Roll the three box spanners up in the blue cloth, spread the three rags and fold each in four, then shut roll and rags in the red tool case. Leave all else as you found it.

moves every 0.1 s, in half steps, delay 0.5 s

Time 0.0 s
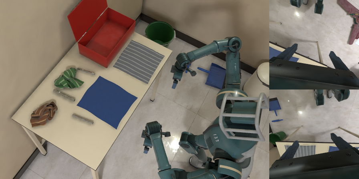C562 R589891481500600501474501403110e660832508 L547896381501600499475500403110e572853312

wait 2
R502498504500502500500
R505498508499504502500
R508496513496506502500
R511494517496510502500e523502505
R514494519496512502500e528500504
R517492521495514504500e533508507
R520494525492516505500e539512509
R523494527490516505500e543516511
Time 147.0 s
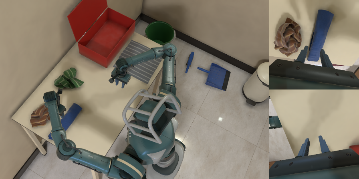C562 R506920483497600491413502549032e577868515 L419916424507600496587492451042e443861358

R409492489496516507500e430488483 L477504495517518514500
R409492489496516507500e432488480 L477504495517516514500
R409490489495518508500e438492478 L477504495517516514497
R411492487495518508500 L477504495517518514500
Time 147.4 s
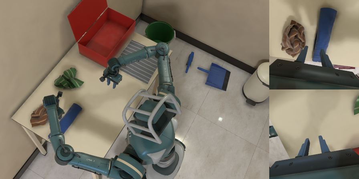C562 R490918482493599488418501558032e565865515 L414917423499600506581504442042e442862352

R412496485496516507500 L477504495517518514500
R412500481495516508500 L479504496518516512500
R414504477495518508500 L479502496518516512500
R418510472496520509500 L479502496517518514500
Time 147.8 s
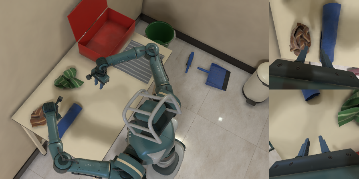C562 R470916479487598485427501568032e549863511 L409918422490597520572521433042e440863342

R419516466496520509500 L477502495517518514497
R418518465496520509500 L479502496517516514500
R418518465496520509500 L479502496517516514500
R419520464495520511500 L480502494517518514500
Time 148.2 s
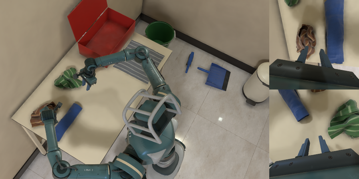C562 R450916476480596483436500577032e535863505 L405919421484592535560537429039e440867333

R419520464495520511500 L480502494517518514500
R418518465496520509500 L480502494517516514500
R418518465496520509500 L480502494517516514497
R418518465495520511500 L482502495517518514497
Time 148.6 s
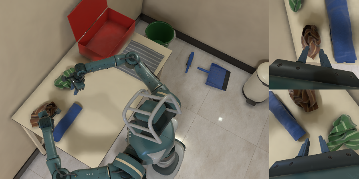C562 R432919469471594484449499586032e521866496 L400919420480585549545553428036e440871326

R424516467496518509500 L482502495517516511500
R454510479498512506500 L488502497510510507500
R484504495
hold
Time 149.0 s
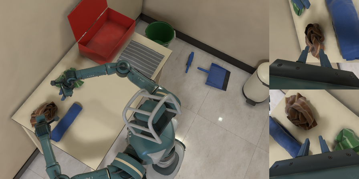C562 R414923461463592486463499593032e509871483 L395919419479575563529566431036e441876319

hold
hold
hold
hold
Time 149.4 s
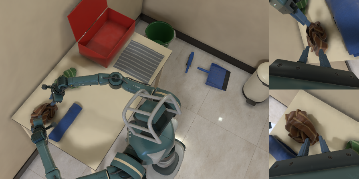C562 R401926455457589488473500596032e499876466 L392920418481567572518574435033e442881315

L486508517511510502495
L472516532519520503491
L471522534521522504500
R500500500 L478518531518518505500
L484516528509510504500
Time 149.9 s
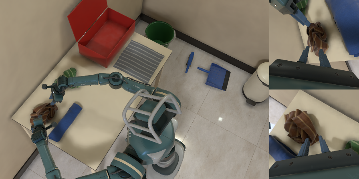C562 R401927456456589488473500596032e500876466 L392920418481567571518574435033e442881315

L491516525
L495514523
L497516522500500500500
L497514522
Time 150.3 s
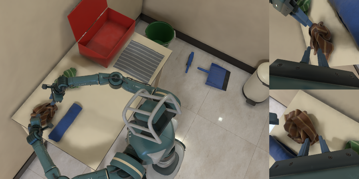C562 R401927456456589488473500596032e500876466 L388923424489558581509581443024e441889321

L497512519
L500508512
hold
hold
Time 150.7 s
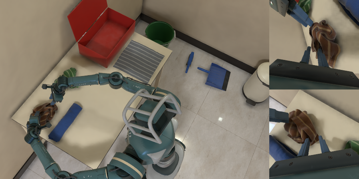C562 R401926456456589488473500596032e500876466 L385926430492555583505584446024e440893328

hold
L499498497500500500503
L499496494500500500511
L499498497
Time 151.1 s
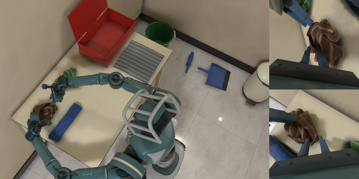C562 R401926456456589488473500596032e500876466 L385929434492554583505584446024e440894333

L499502502
L500506507
L501508510
L500510512
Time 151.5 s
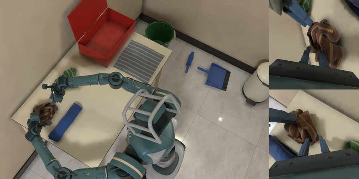C562 R401926456456589488473500596032e500876466 L385929433492554583505584446031e440894332

L498508513
L498502511
L500496507
L500490507
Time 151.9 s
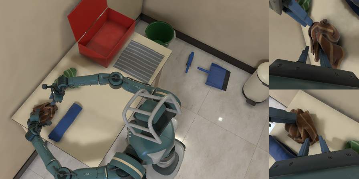C562 R401926456456589488473500596032e500876466 L385929434492554583505584446035e440895333

L498488506
L499486504
L499486504
L501490503
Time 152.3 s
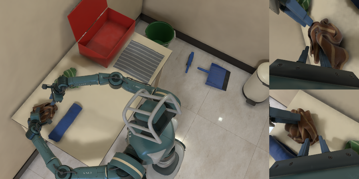C562 R401926456456589488473500596032e500876466 L385930436492554583505584446035e440895336

hold
hold
hold
R509500504499488502497 L499498494
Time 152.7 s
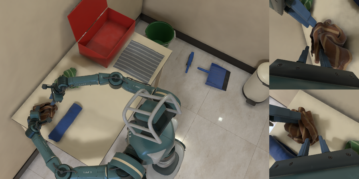C562 R401926456456589488473500596032e500876466 L385927438492554583505584446035e440894337

R521500509498478503500 L500494488500500500497
R524500511498474503500 L502492487
R522502507498474503500 L502492489500502500500e500492488
R514508504499480502500 L500492488e500492488
R504514501499488502500 L500490488e500494488
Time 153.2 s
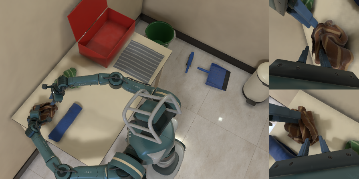C562 R401926456456589488473500596032e500876466 L385927438492554583505584446035e439893337

R495520497499494502500 L500490488e500494488
R490526493 L502490489500500500497e498490489
R487526491 L502490489500500500497e502496487
R487522491 L499490490e502498489
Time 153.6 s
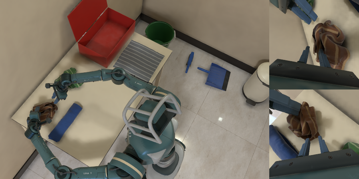C562 R405927458457588479456500590029e503877475 L385925435492554583505584446032e439892334

R488518492 L501490491
R488516492 L501490491
R488512492500500500500 L501488491
R490512493 L501490491
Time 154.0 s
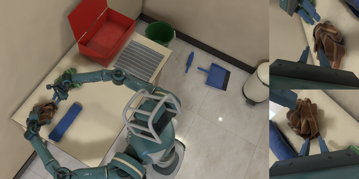C562 R405931457457587476451500587029e503880474 L385923433492554583505584446029e439891331

L501494496
hold
hold
hold
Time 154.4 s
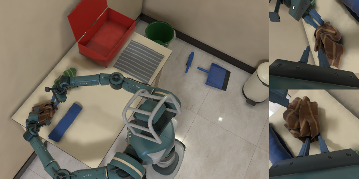C562 R402935456457587476451500587029e500883468 L385921431492555583505584446029e440890329

hold
R499502502
R498506503
R499508502
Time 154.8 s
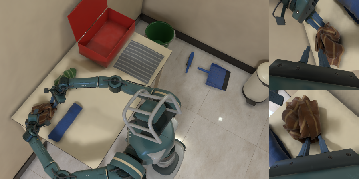C562 R401937455458587476451500587029e499884465 L385919429492555583505584446029e440889328

R502508501
R502508501500500500497
R500510500
hold
R500510500501500498497
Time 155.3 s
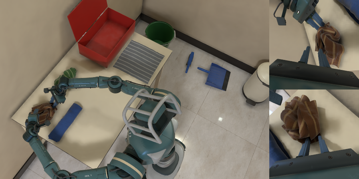C562 R401938455458587476451500587029e499884464 L385919429492554583505584446029e440889328

R501510498
R502510497501500498496
R503508495
R505508496500500500495
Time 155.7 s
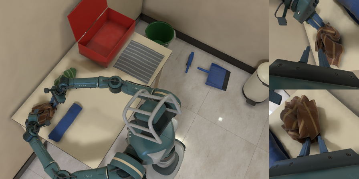C562 R401938455457587476451500587026e499885464 L385919429492554584505584446029e440889328

R505510496
R503508495499500497495 L500500500
R504508493
R503510495501500498495
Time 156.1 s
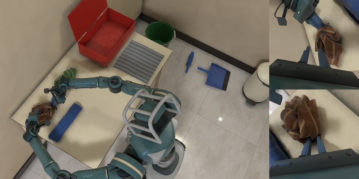C562 R401938455457587476451500587019e499884464 L385919429492554584505584446029e440889328

R504510493500500500495
R506510494
hold
R502508497
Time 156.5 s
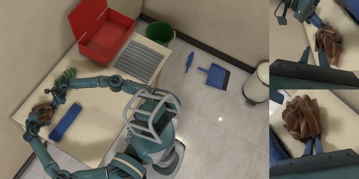C562 R402938454457587476451500587009e499884466 L386919429492554584505584446029e440889328

hold
hold
hold
R501498498 L499494490500500500503
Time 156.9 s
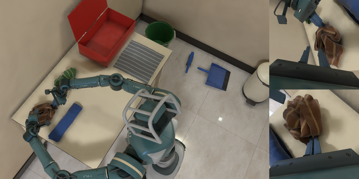C562 R402938453457587476451500587002e500884468 L386919429492554584505584446029e440889328

R501488498499498497500 L499488480500500500504
R501476498 L499486476
R503470499501500498500 L503486478
R502464501501500498500 L501486479
R502458501501498498500 L500486481500500500503
R504450501500496500500 L500486481
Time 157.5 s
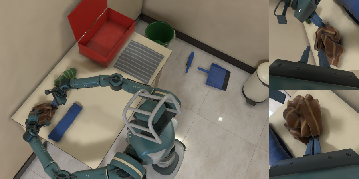C562 R402938453457587476451500587002e500884468 L386919429492555583505584446032e440889327

R506446502500496500500 L502486482
R505442503500496500500 L504486483503506499500
R506440502500496500500 L505486484503512499500
R506440502500496500500 L506488487503514499500
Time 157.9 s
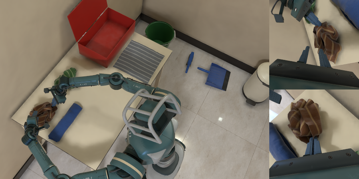C562 R403931453459588476450500587002e500880468 L386916424492554583505584446033e440888323

R506442502500496500500 L508486488506514499503
R506442502501496498500 L508486488506514499500
R506440502501496498500 L508484488504512501500
R504440501500496500500 L509484489504512501500
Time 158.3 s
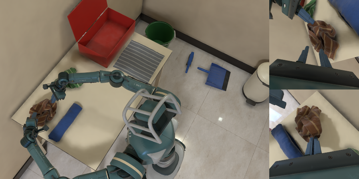C562 R404919453459588475448500585002e501874469 L386912420493554584504584446036e441887320

R506442502500496500500 L508486488504514501500
R506442502500496500500 L507486490504514501500
R504444501500496500500 L508486491504512501500
R502466501 L504492493503508499500
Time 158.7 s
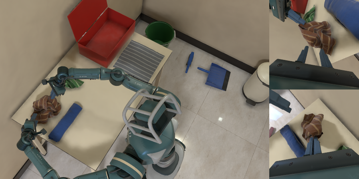C562 R405906453460588474445501584002e501868467 L387909417503551586499586449039e441888320

hold
hold
hold
hold
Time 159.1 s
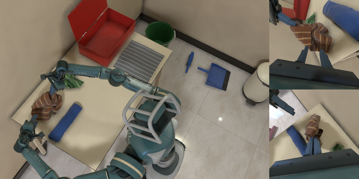C562 R406893454461588472443501582002e500862462 L389906414511548587494588453039e441888320

R500500500
hold
hold
hold
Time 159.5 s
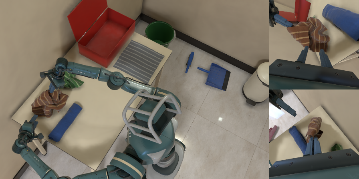C562 R407888454462588472442501581002e499860456 L390905413515547587492588454039e441888321

hold
hold
hold
hold
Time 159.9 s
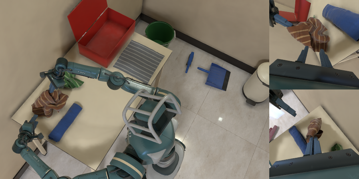C562 R407888454462588472442501581002e499860456 L390905413515547587492588454039e441888321

hold
hold
hold
L509500504508490491500
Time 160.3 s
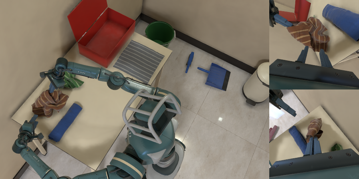C562 R407888454462588472442501581002e499860456 L390905413515547587492588454039e441888321

L517498507515482481500
L521498504517478478500
L520498506519478479500
L518498505519478479500e517512459
L518498505519478479500
L518498505519478479500
L518498505519478479500
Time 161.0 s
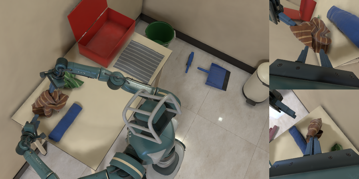C562 R407888454462588472442501581002e499860456 L392904414510539591504592460039e442890317

L518498505519478479500
L519498503519478479500
L518500502517480478500
L517500504517480478497
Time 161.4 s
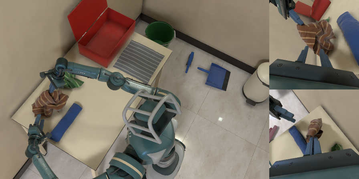C562 R407888454462588472442501581002e499860456 L397904416499525597525594476039e446893308

L517498504519478479500
L518500505519478479500
L518500502519478479500
L518500502519478479500
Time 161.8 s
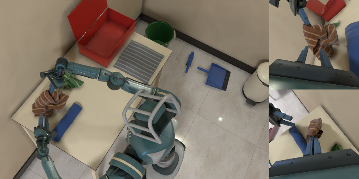C562 R407888454462588472442501581002e499860456 L401903416485513598543590495039e450896301

L517500504519478479500
L516500508519478479500
L514500512517478478500
L513498513517478478500
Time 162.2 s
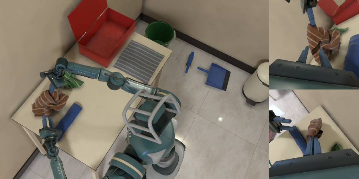C562 R407888454462588472442501581002e499860456 L405903417470503595557581515036e453899298

L513498516518478480500
L514500519518478480500e499542535
L512500518519478479500
L513500516519478479500
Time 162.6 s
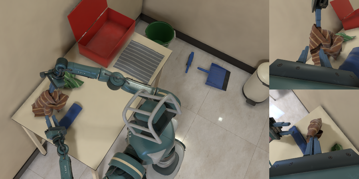C562 R407888454462588472442501581002e499860456 L409903419454496589565567536036e454904298

L513500516519478479500
L513500516517478478500
L515500517517478478500
L515500517519478479500
